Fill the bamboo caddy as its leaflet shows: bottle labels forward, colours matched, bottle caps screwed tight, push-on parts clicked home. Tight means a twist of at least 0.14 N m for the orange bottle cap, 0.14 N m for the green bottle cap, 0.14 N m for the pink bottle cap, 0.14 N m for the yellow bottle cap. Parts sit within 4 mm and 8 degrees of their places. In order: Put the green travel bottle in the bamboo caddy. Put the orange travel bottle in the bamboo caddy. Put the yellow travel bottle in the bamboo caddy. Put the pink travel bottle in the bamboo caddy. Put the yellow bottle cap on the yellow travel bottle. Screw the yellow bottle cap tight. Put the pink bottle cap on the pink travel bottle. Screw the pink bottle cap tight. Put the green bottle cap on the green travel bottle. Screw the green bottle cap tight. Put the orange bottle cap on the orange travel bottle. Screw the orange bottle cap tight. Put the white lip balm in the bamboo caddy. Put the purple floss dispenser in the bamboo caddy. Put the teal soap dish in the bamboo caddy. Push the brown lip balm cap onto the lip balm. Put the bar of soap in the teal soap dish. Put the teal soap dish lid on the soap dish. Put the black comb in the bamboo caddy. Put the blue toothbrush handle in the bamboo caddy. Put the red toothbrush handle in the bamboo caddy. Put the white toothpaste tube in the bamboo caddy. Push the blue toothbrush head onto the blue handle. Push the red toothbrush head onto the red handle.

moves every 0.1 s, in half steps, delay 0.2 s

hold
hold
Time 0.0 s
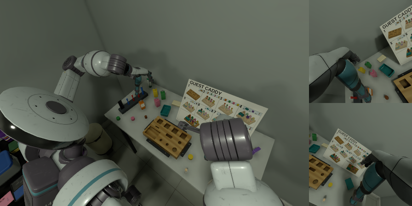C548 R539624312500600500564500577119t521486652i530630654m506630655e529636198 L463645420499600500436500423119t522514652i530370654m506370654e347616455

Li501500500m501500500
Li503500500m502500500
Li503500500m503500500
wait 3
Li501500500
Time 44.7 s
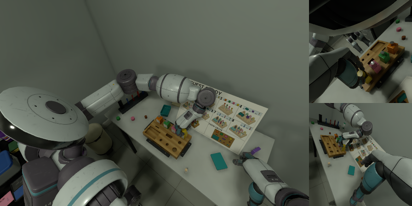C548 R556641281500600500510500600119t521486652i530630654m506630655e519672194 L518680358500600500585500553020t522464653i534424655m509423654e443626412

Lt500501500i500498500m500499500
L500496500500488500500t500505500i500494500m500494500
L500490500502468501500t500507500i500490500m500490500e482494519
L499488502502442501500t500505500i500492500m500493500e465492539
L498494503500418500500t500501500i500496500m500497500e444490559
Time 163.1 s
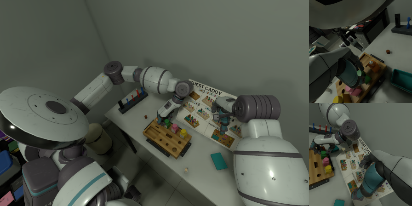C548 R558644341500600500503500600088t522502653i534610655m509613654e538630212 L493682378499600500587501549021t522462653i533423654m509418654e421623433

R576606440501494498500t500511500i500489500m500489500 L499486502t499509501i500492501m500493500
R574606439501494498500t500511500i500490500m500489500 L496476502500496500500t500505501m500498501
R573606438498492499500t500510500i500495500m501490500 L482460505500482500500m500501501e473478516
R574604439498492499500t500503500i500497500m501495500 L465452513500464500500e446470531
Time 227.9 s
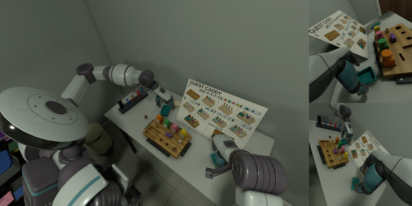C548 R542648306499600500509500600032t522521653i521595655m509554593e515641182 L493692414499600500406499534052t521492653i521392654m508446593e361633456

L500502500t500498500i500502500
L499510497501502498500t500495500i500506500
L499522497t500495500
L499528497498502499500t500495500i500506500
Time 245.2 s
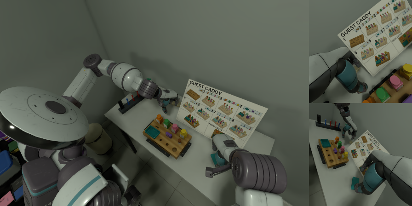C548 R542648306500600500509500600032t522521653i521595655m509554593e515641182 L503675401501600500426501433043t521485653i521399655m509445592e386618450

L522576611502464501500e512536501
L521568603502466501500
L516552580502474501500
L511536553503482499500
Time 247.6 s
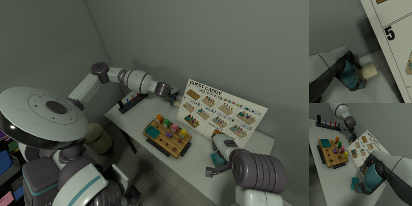C548 R542648307500600500509500600032t522521653i521595655m509554593e515641182 L509702434499600501456501410023t521474653i523414654m509446589e390631450

L484462477497522498500m500500496
L477452463496536495500m500500496
L469448453496546495500e434474516
L467448449496552495500m500500496
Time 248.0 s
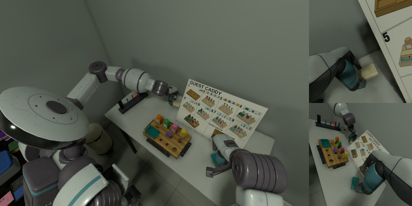C548 R542648307500600500509500600032t522521653i521595655m509554593e515641182 L507697431500600500446500416023t521473653i523414654m509446585e387630451

L465448448497554493500
L465452448496554492500
L465450448496554492500m500499498e431488510
L465448448496554492500e435488507
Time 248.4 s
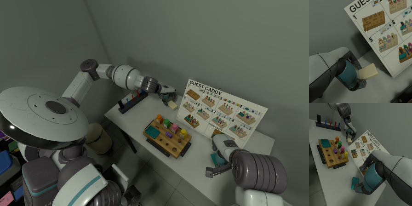C548 R542648306500600500509500600032t522521653i521595655m509554593e515641182 L499686419504600497417502444023t521474653i523415654m509446581e370625454

L466448446497554491500e439490505
L466452446497554491500e442494505
L466452446497554491500
L464456445499558490500
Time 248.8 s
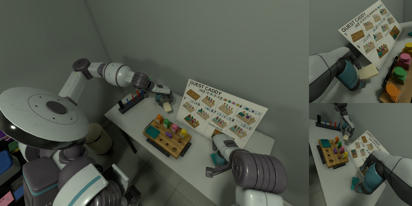C548 R542648306500600500509500600032t522521653i521595655m509554593e515641182 L493675408508599494403507478023t521474653i523415654m509445579e358623455

L465468443501566488500
L465482441500576486500
L467492442501580484500e483544503
L468498443502580482500t504474493i503524493m500499499e495556504
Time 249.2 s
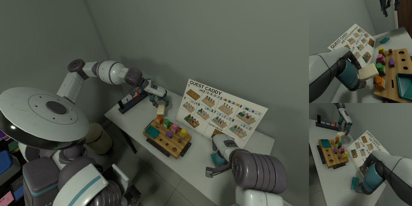C548 R542648306500600500509500600032t522521653i521595655m509554593e515641182 L486669396513599491404515524023t521474653i523415654m509445579e351626456

L468502443503582481500e513564502
L468506440505584482500e528572502
L471510442507588478500e544572498
L476520446508592477500e565572493
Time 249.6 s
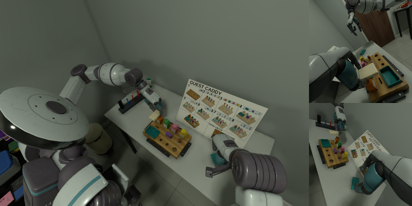C548 R542648307500600500509500600032t522521653i521595655m509554593e515641182 L479668384519597486435524572023t522473653i523414654m509444578e352637456

L481528449512596474500e576564490
L483536453516596472500e587558485
L485538454517596471500e590546483
L487538455519594472500e590532480
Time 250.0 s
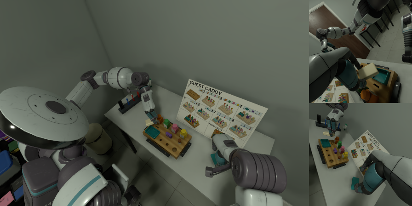C548 R542648307500600500509500600032t522521653i521595655m509554593e515641182 L475672374526595480489523597023t522473653i523414654m509444578e361648455

L488534461518584473500e580520481
L491526470516562479500e558512485
L493516481511538488500e537504491
L498506492506518494500
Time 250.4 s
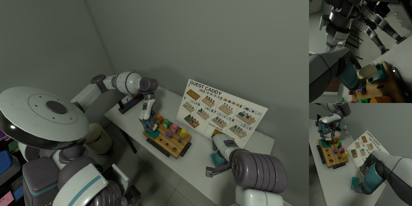C548 R542648306500600500509500600032t522521653i521595655m509554593e515641182 L473679366531591473551508586023t522473653i523414654m509444578e377655452

hold
L500500500
hold
L500502500
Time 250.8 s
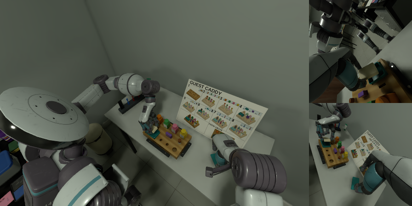C548 R542648307500600500509500600032t522521653i521595655m509554593e515641182 L472681364532591473561502580023t522473653i523414654m509444578e382656451

L499506502501502503500
L499514502
L500522500501502503500
L498528499
L498530499
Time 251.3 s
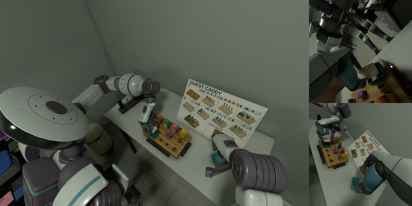C548 R542648306500600500509500600032t522521653i521595655m509554593e515641182 L472682364530591473561503579023t522473653i523414654m509444578e382657451

L498530499e493512500
L500526500e496508499
L500518500e496506499
L500508500e498504499
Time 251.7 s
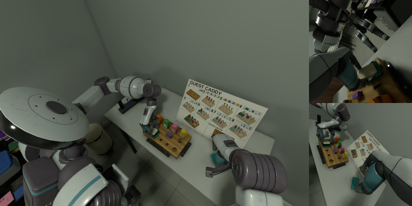C548 R542648307500600500509500600032t522521653i521595655m509554593e515641182 L472689364530592473562503579023t522473653i523414654m509444578e382660450

Lt501475494e497500501
hold
hold
R505510503500488500500t500498500i500502500 L500502500t501484497i502515497
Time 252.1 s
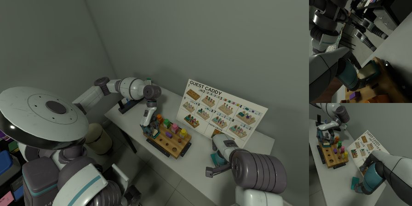C548 R542648306500600500509500600032t522521653i521595655m509554593e515640182 L472691364530592473562503579023t522473653i523414654m509444578e381661450

R510524507500474500500t500495500i500505500 Lt500497500i500503500
R517546514500450500500t500491500i500508500 Lt500501500i500499500
R523566520500430500500t500489500i500510500
R529580524499416502500i500508500 Lt501500500
